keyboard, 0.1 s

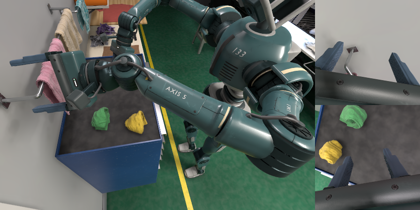R -162 484 575, -28 90 -34, -66 7 75, 60. L -254 249 235, -98 15 -9, -17 -86 49, 90. Base. Camera 1639, 3 79 62, 100 -4 0

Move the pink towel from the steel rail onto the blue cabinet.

L> a4 f7 w18 i7 q1 l3
